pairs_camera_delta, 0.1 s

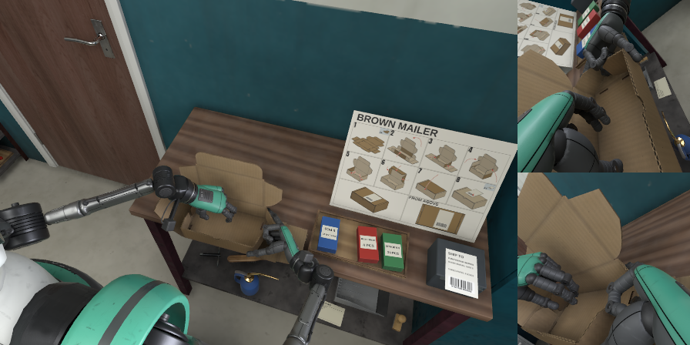R -12 178 1021, -95 -1 30, 18 -81 56, 82, tips 12 -7 124, 20 38 68, 1 144 111, -10 40 66, -20 39 59. L -121 127 1043, 3 46 89, -100 -1 3, 46, tips 16 -17 125, 23 -79 126, 7 -77 126, -10 -40 66, -21 -40 59. Base. Camera 1737, -1 -61 -79

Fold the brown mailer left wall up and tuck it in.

R: position x=-3 y=+5 z=+4 rotation rx=-0.9 ry=-1.5 rz=+0.4 grip=-15 thumb thumb_x=+0 thumb_y=+3 thumb_z=+1 index index_x=+0 index_y=+0 index_z=+0 middle middle_x=-1 middle_y=-5 middle_z=+4 ring ring_x=+0 ring_y=+0 ring_z=+0 little little_x=-1 little_y=+0 little_z=+1 | L: position x=-19 y=-29 z=-35 rotation rx=-1.2 ry=+2.0 rz=+1.0 grip=+1 thumb thumb_x=-1 thumb_y=+1 thumb_z=-1 index index_x=+0 index_y=+2 index_z=+0 ring ring_x=+0 ring_y=+0 ring_z=+0 little little_x=+0 little_y=+0 little_z=+0 | base forward=+0 left=+0 turn_left=+0.0
